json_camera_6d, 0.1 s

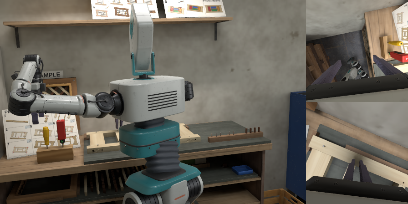R -231 166 2057, -6 93 36, 89 -12 44, 18. L -528 73 1398, 4 98 19, -17 -18 97, 128. Base. Camera 620, -4 -98 -19
{"right": {"position": [-0.231, 0.166, 2.057], "rotation": [-0.456, -0.348, 0.819, 0.888, -0.116, 0.445], "gripper": 0.018}, "left": {"position": [-0.528, 0.073, 1.398], "rotation": [-0.984, 0.068, -0.163, -0.173, -0.182, 0.968], "gripper": 0.128}, "base": [0.000, 0.000, 0.000]}

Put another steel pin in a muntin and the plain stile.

{"right": {"position": [-0.221, 0.159, 2.052], "rotation": [-0.456, -0.348, 0.819, 0.888, -0.116, 0.445], "gripper": 0.018}, "left": {"position": [-0.528, 0.073, 1.398], "rotation": [-0.984, 0.069, -0.163, -0.173, -0.182, 0.968], "gripper": 0.128}, "base": [0.000, 0.000, 0.000]}
